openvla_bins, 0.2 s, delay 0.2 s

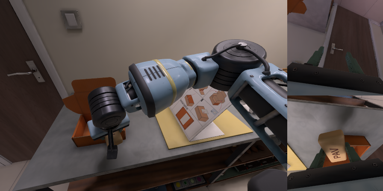R -121 141 412, -19 55 81, -87 29 -40, 55. L -538 -88 221, -22 27 94, -94 19 -27, 64. Base. Head -19 35. Camera 1302, 0 -82 -58

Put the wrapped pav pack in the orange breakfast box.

95 119 143 127 145 141 123 128 128 128 128 128 128 148 128 128 128 128 128
